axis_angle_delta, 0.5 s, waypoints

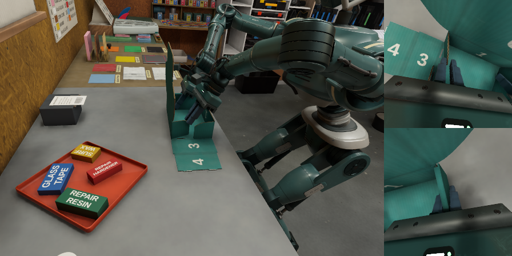R 534 -96 22, 49 5 -87, 6 -100 -2, 10. L 496 92 68, 51 9 -86, 25 -97 5, 10. Base. Camera 575 745 460, -11 -83 -54, -99 8 9

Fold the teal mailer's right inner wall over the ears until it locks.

right position: -0.2 0.0 -0.2; rotation: 0.88 -0.46 -0.06 3.7; gripper: 0.7
left position: -0.2 10.1 3.1; rotation: -0.59 0.57 -0.58 20.8; gripper: 0.0
base: 0.0 0.0 0.0
